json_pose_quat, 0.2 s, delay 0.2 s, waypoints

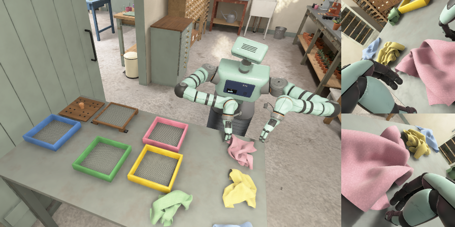R 516 -12 20, -5 -1 -100, 98 20 -5, 10, tips 12 28 105, 18 50 105, 3 51 105. L 522 170 106, 0 0 -100, -94 34 0, 43, tips 12 -12 105, 18 -67 105, 4 -67 105. Base. Camera 1404 -91 858, -74 -23 -63, -32 94 4
{"right": {"position": [0.516, -0.012, 0.020], "rotation": [0.015, -0.631, -0.776, 0.021], "gripper": 0.010, "thumb": [0.012, 0.028, 0.105], "index": [0.018, 0.050, 0.105], "middle": [0.003, 0.051, 0.105]}, "left": {"position": [0.522, 0.170, 0.106], "rotation": [0.000, -0.573, 0.819, -0.001], "gripper": 0.043, "thumb": [0.012, -0.012, 0.105], "index": [0.018, -0.067, 0.105], "middle": [0.004, -0.067, 0.105]}, "base": [0.000, 0.000, 0.000]}

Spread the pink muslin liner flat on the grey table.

{"right": {"position": [0.517, 0.005, 0.017], "rotation": [0.015, -0.630, -0.776, 0.019], "index": [0.018, 0.051, 0.105], "middle": [0.003, 0.050, 0.105]}, "left": {"position": [0.522, 0.169, 0.106], "thumb": [0.013, -0.011, 0.105]}, "base": [0.000, 0.001, 0.000]}
